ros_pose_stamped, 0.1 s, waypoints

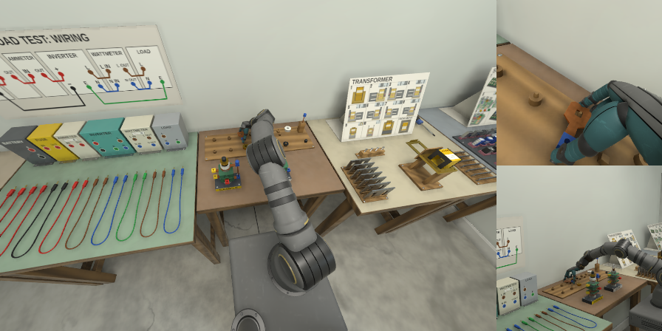R 676 65 16, -3 39 -92, 100 7 0, 47, tips 13 -1 105, 13 80 106, 6 38 53. Base. Head -10 52. Camera 14 146 613, 61 -11 -79, -17 -99 0
pose: {position: {x: 0.6755, y: 0.0650, z: 0.0158}, orientation: {x: -0.669, y: -0.717, z: -0.134, w: 0.146}}
gripper: {position: 0.0469}
thumb: {thumb_x: 0.0126, thumb_y: -0.0005, thumb_z: 0.1050}
index: {index_x: 0.0127, index_y: 0.0804, index_z: 0.1064}
middle: {middle_x: 0.0056, middle_y: 0.0376, middle_z: 0.0534}
base: {forward: 0.0000, left: 0.0000, turn_left: 0.000}
head: {pan: -0.173, tilt: 0.909}

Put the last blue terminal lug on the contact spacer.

pose: {position: {x: 0.6755, y: 0.0645, z: 0.0136}, orientation: {x: -0.674, y: -0.711, z: -0.135, w: 0.147}}
gripper: {position: 0.0324}
thumb: {thumb_x: 0.0126, thumb_y: 0.0005, thumb_z: 0.1050}
index: {index_x: 0.0127, index_y: 0.0793, index_z: 0.1064}
middle: {middle_x: 0.0056, middle_y: 0.0376, middle_z: 0.0533}
base: {forward: -0.0002, left: 0.0000, turn_left: 0.000}
